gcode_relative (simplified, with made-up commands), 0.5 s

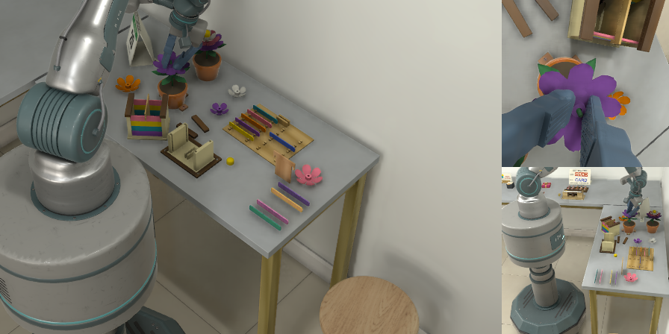R 455 371 781, -24 19 -95, -70 65 31, 13. Camera -303 -1030 2058, 41 56 -72, 82 -57 3

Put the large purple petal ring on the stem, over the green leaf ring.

G91 G1 X-0.2 Y0.6 Z-12.9 A-2.9 B-3.3 C0.1 S11.3
